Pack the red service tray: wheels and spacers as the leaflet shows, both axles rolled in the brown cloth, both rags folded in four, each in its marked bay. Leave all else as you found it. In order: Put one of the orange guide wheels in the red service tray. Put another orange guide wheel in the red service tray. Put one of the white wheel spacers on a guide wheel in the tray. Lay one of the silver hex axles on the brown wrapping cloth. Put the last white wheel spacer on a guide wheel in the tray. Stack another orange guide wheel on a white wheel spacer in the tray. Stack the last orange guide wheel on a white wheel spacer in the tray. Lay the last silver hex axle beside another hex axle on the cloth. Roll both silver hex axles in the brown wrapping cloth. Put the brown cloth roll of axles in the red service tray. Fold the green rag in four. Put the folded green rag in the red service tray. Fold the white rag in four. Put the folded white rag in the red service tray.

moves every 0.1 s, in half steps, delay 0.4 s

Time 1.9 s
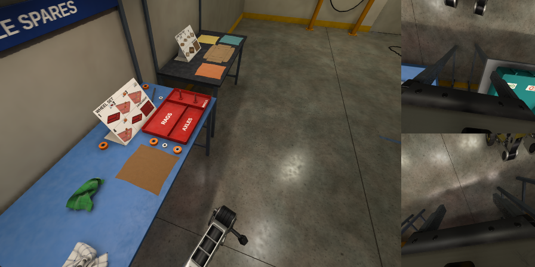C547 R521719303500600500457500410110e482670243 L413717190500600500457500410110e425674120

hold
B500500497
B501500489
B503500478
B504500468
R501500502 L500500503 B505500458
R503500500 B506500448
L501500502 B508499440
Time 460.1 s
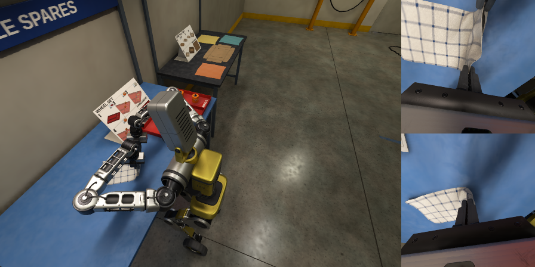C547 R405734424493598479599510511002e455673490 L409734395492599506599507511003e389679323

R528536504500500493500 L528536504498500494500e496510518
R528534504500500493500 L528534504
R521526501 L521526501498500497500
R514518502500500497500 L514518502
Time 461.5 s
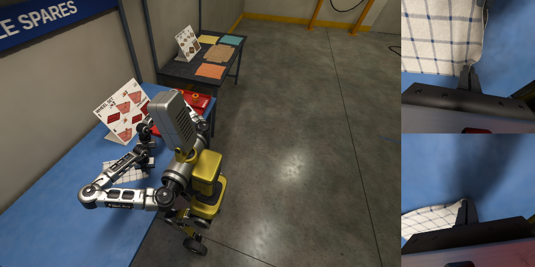C547 R417749426502598479599500511002e457680494 L421749396499600502599501511003e387686331

hold
L500504500
hold
hold
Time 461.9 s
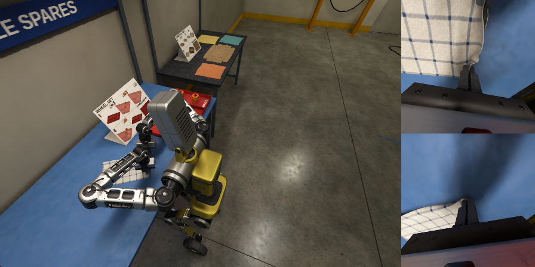C547 R417749426502598479599500511002e457680494 L421750396499600502599501511003e387686332

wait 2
L497500500500500500515
L494500499
L492502499
L492502499
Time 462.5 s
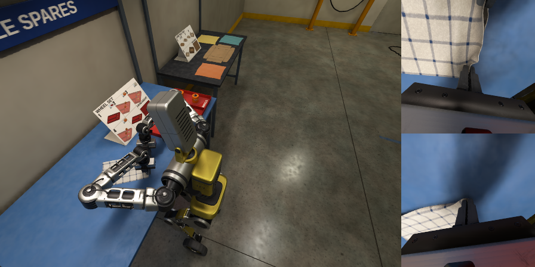C547 R417749426502598479599500511002e457680494 L421750396499600502599501511003e387687332

L494500499
L497500500
L498502501
L500504500
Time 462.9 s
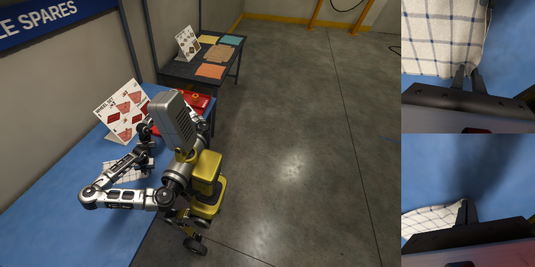C547 R417749426502598479599500511002e457680494 L419751396499600502599501511018e387687331

hold
hold
hold
L498502501499500498497
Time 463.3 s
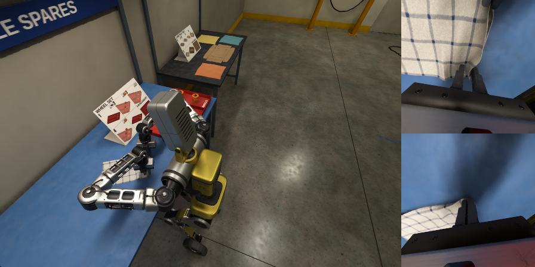C547 R417749426502598479599500511002e457680494 L419751396499600502599501511018e386687330

L497502500499500498496
L494502499
L494504499500500500497
L494504499
L494502499500500500497
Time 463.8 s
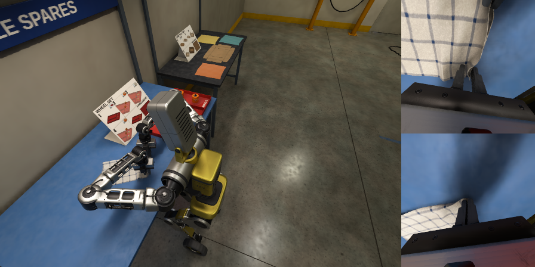C547 R417749426502598479599500511002e457680494 L419751396499600502599500511014e386687331

hold
L497504500500498500497
hold
L499504498500500500500
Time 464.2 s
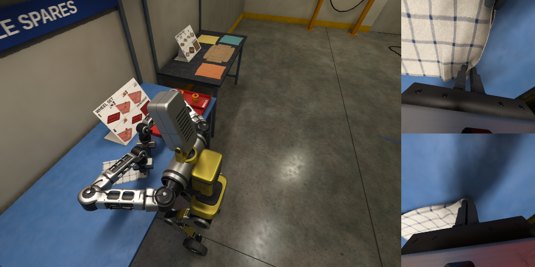C547 R417749426502598479599500511002e457680494 L418751396499600502599500511007e386687330

hold
hold
L500504500500500500490
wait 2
R496490501498500501500 L496492498501500502500
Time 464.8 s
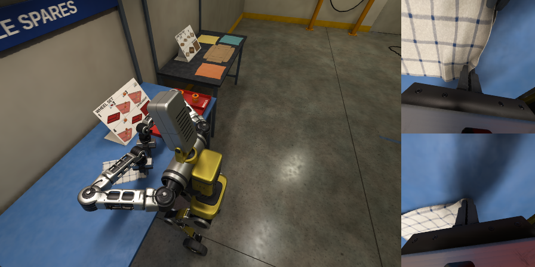C547 R417749426502598479599500511002e457680494 L417751396499600502599500512003e386687330

R492478499498500504500 L492480499504502505500
R489464499499502506500 L490466500505502506500
R488456501500502507500 L488456501505502506500
R487454503500502510500 L487454503503504508500
R487454503500504510500e514472499 L485454504503504508500
R487454503502504509500 L484454505505504506500
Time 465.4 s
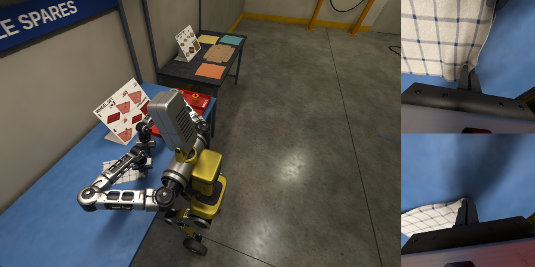C547 R416747426501598478599502511002e458679494 L416749395498600503599502511003e387686329

R486454505503504510500 L484454505505504506500
R486456508503504510500 L482454506505504509500
R485456509501506512500 L482456509505506509500
R485454509501506512500 L482456509505506509500
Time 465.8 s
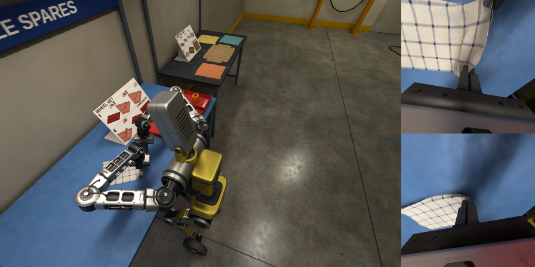C547 R413737426494597478599508509002e460674494 L414739396492600506599507509003e388681327

R485454509504506512500 L480456510505506509500
R485454509504506512500 L480456510506506508500
R485454509501506512500 L482456509506506508500
R483456511501506512500 L482456509505506509500e509476495
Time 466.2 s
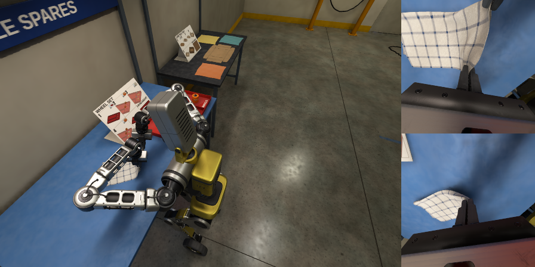C547 R410727427485597480599516506002e463670494 L410729397487599511599512506003e389677325

R486456511504506512500 L480456510505506509500
R486454511504506512500 L480456510506506508500
R485454509504506512500 L482454509506506508500
R485454509504506512500 L483454511505506509500
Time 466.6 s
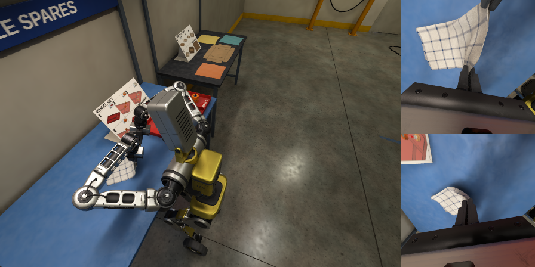C547 R406716430476596483597525502002e466666494 L406719399482597515598518502003e391673324

R485454509503506513500 L481456512506506511500
R486456511501506512500 L481456512507506510500
R487456513503508510500 L483456511506508508500
R488456514505508509500 L485456514505508506500
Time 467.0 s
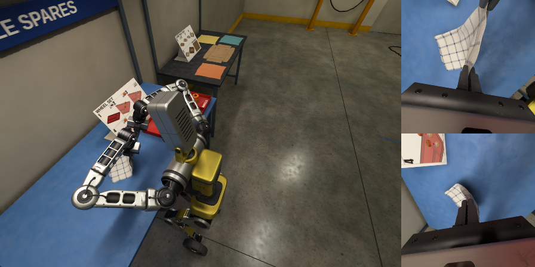C547 R403707432467594487594533499002e468662493 L401709402476595520597524498003e392669323

R492456516505506509500e514478492 L488456517505506506500
R496458521505506506500 L491458522506508505500
R501458524504508505500 L496458524506508505500
R501458524502508503500 L496458524506508505500
